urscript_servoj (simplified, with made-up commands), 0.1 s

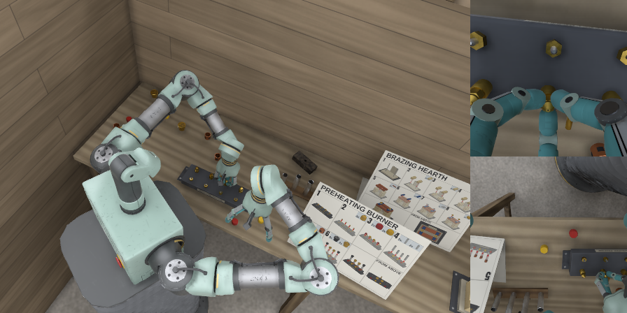R joints 103 41 -69 128 -114 135 133, 343 -171 1158, 0 0 -100, 0 100 0, 142, tips 0 -82 147, 71 41 147, -71 41 147. L joints 106 22 -127 109 -104 66 -141, 451 105 916, 0 0 -100, -91 42 0, 8, tips 0 11 146, 10 -6 146, -10 -6 146. Torso joints 405. Base. Camera -100 -503 2232, 40 42 -81, 81 -58 10
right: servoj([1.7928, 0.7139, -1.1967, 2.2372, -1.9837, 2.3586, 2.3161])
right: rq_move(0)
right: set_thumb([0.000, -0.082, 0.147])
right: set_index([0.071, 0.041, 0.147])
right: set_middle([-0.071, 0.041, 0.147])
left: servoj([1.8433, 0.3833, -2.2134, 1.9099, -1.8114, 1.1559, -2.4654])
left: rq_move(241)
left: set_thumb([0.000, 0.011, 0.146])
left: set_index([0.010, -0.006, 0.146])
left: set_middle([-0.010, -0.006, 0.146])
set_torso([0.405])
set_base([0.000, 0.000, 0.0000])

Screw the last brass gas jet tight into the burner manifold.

left: servoj([1.8632, 0.3692, -2.2410, 1.9084, -1.7814, 1.1224, -2.9049])
left: rq_move(255)
left: set_thumb([0.000, 0.008, 0.144])
left: set_index([0.006, -0.003, 0.144])
left: set_middle([-0.006, -0.004, 0.144])
set_base([0.000, 0.000, 0.0004])
